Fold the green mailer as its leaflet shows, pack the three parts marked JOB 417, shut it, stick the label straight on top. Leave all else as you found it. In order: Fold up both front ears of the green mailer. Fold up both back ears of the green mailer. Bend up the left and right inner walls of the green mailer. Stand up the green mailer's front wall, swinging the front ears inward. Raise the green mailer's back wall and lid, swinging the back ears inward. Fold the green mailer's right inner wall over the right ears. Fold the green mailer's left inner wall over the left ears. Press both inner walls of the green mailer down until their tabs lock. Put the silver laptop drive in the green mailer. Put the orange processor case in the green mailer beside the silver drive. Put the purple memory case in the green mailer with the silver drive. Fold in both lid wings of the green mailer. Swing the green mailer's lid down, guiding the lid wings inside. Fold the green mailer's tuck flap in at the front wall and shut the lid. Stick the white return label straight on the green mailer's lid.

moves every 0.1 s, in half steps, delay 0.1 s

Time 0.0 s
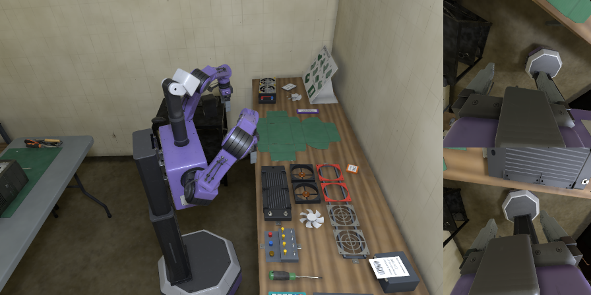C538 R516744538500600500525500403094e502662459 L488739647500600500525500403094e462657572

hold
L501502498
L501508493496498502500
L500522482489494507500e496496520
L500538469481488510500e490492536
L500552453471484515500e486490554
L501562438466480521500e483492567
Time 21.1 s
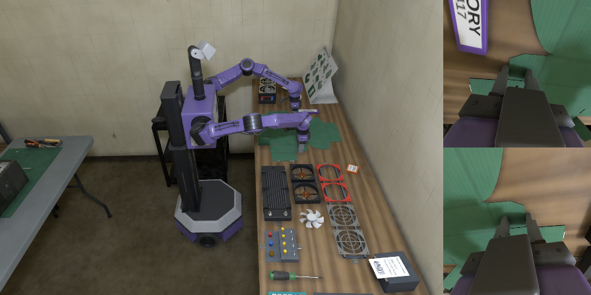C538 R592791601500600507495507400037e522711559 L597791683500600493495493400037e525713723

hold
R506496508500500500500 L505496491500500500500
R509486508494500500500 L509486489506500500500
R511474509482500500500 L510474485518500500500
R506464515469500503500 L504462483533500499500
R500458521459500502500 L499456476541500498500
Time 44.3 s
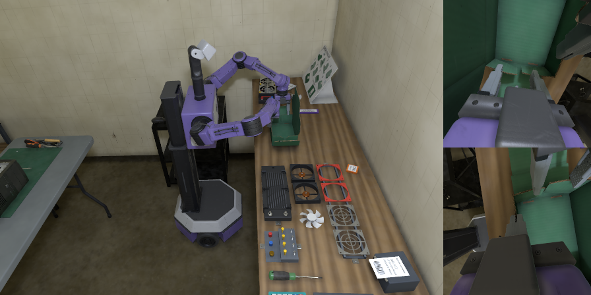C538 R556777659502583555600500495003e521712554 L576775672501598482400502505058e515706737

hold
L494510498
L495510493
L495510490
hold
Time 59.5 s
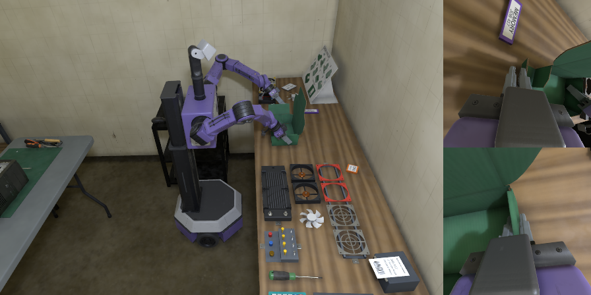C538 R580786614562578498497500400013e512693557 L583773697564570466498458409010e484717766

L498456422
L501462422500500500508
L499478421
L499492421500502500510
L500508429
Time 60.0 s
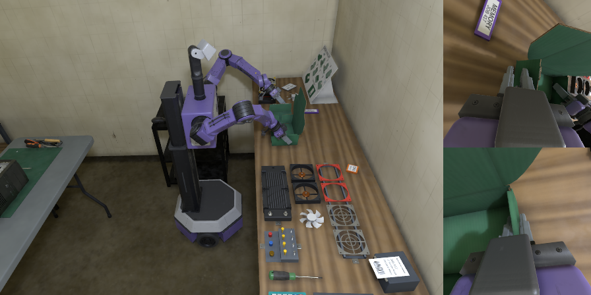C538 R580786614562578498497500400013e512693557 L583766681564570467498458409028e493707759

L499520439500502500509
L501532456
L500538469500500500509
L500540469504500501500
L500536466513500500497
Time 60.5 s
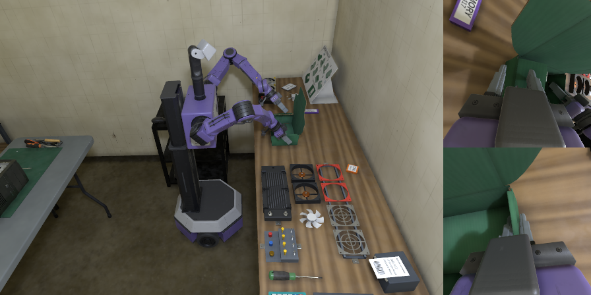C538 R580786614562578498496500400013e512693557 L582771671564569467498458409046e500704752

L500538469524502499500
L501540477534502500500
L502546491540500500500
L503546500543500499495
L502546504541500501500e537482437
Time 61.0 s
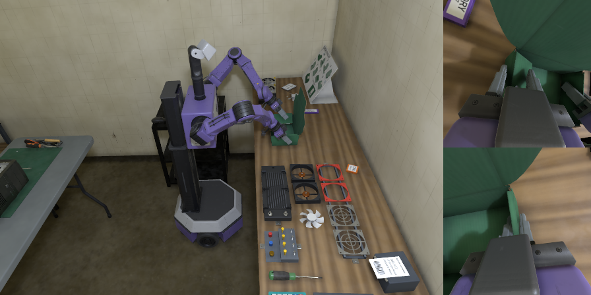C538 R580786614562578498496500400013e512693557 L582778667564575482498479402042e509699740

L502540510541500501492e532486441
L502526520540500500500
L502516525538500501500
L502506523528500500500
L503504518
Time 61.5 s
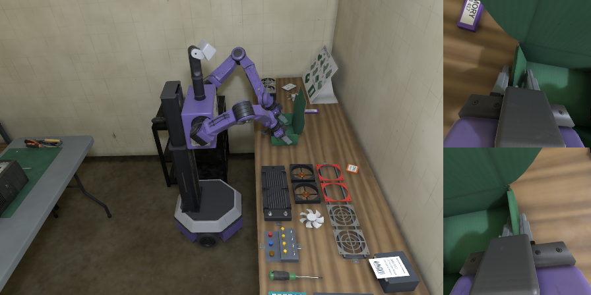C538 R580786614562578498497500400013e512693557 L582783669564577502497506400035e513695730

hold
L504502508503498500475
hold
hold
hold
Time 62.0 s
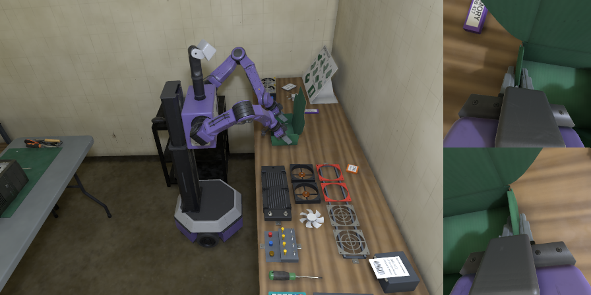C538 R580786614562578498497500400013e512693557 L582784671564577503497507400015e513695730

hold
L503506503506498500500
L502512504
L502522504
L502528501503500500500
